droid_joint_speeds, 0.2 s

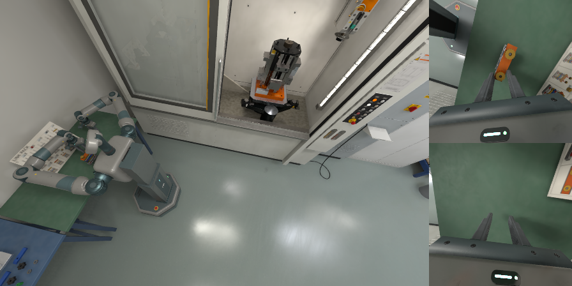R joints 101 53 -106 107 -86 82 -36, 580 -318 78, 0 0 -100, 100 -1 0, 46. L joints 101 7 -94 102 -80 86 -147, 502 -80 136, 0 0 -100, 88 48 0, 36. Torso joints 685. Base. Camera -731 395 1460, 5 -52 -85, -98 -18 5

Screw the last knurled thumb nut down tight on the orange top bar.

[0.00, 0.00, 0.00, 0.00, 0.00, 0.00, 0.00, 0.64, 0.12, -0.01, -0.14, 0.00, 0.10, -0.15, 1.81, 0.72, -0.001, 0.000, 0.000, 0.00]
